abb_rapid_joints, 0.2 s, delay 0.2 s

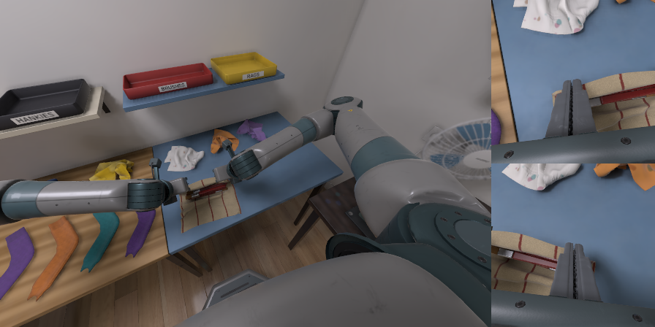R joints 78 38 -104 134 31 -78 103, 550 -102 88, 57 17 -80, 9 -98 -15, 2. L joints 82 32 -109 130 31 -75 106, 557 66 85, 56 -20 -80, -13 -98 15, 2. Torso joints 708. Base. Head -23 49. Camera 127 -30 650, 60 -25 -76, -38 -92 0
T_ROB_R: MoveAbsJ [77.9,38.0,-104.3,133.5,30.5,-78.0,102.7], vmax, fine, tool0;
T_ROB_R: g_MoveTo 1.9;
T_ROB_L: MoveAbsJ [82.0,32.3,-109.0,130.5,31.4,-75.4,106.4], vmax, fine, tool0;
T_ROB_L: g_MoveTo 1.8;
Set_torso [708.1];
Set_base [0.0,0.0,0.0];
Set_head [-22.6,49.1];

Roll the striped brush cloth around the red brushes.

T_ROB_R: MoveAbsJ [72.8,38.4,-106.9,137.5,16.3,-82.5,105.9], vmax, fine, tool0;
T_ROB_R: g_MoveTo 0.0;
T_ROB_L: MoveAbsJ [77.2,32.6,-111.4,134.5,17.5,-80.7,109.8], vmax, fine, tool0;
T_ROB_L: g_MoveTo 0.0;
